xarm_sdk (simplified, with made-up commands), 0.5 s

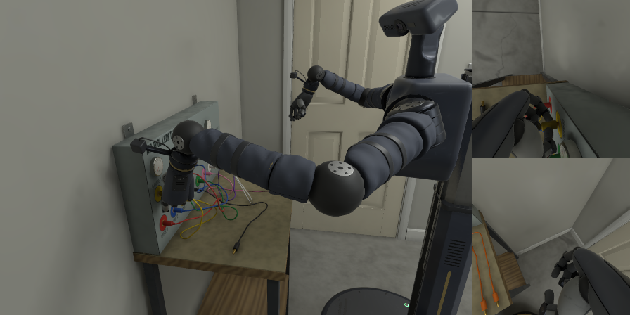R 464 -303 1051, -8 52 -85, 70 -58 -41, 11, tips 17 28 106, 17 66 108, 6 43 74, -10 40 66, -22 39 60. L 640 454 1024, 72 -52 -46, 21 -47 86, 0, tips 13 -38 104, 18 -60 109, 6 -45 63, -10 -43 55, -22 -42 51. Base. Camera 172 988 1369, 40 -85 -35, -91 -41 -5
right.set_servo_cartesian([463.6, -303.1, 1051.4, -154.0, -18.5, 41.6])
right.set_gripper_position(97)
right.move_thumb(17.5, 28.5, 106.5)
right.move_index(17.5, 65.5, 107.7)
right.move_middle(6.4, 43.4, 74.1)
right.move_ring(-9.6, 40.1, 66.4)
right.move_little(-21.6, 38.8, 59.6)
left.set_servo_cartesian([640.5, 453.5, 1023.6, 118.3, -13.2, 47.5])
left.set_gripper_position(0)
left.move_thumb(12.7, -38.2, 104.5)
left.move_index(17.9, -60.1, 109.1)
left.move_middle(6.2, -44.7, 63.0)
left.move_ring(-9.9, -43.2, 55.5)
left.move_little(-21.8, -41.6, 50.9)
base.move(0.0, 0.0, 0.0)

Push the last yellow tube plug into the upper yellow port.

right.set_servo_cartesian([466.7, -302.6, 1050.4, -153.9, -18.3, 41.5])
right.set_gripper_position(96)
right.move_thumb(17.4, 28.5, 106.5)
right.move_index(17.4, 65.2, 107.6)
right.move_middle(6.3, 43.3, 73.9)
right.move_little(-21.4, 38.7, 59.6)
left.set_servo_cartesian([654.4, 456.4, 1024.8, 118.1, -13.3, 47.6])
left.set_gripper_position(4)
left.move_thumb(21.4, -63.4, 85.7)
left.move_index(25.1, -30.4, 85.7)
left.move_middle(6.2, -44.8, 63.0)
left.move_ring(-10.0, -43.4, 55.1)
left.move_little(-21.1, -40.8, 51.7)
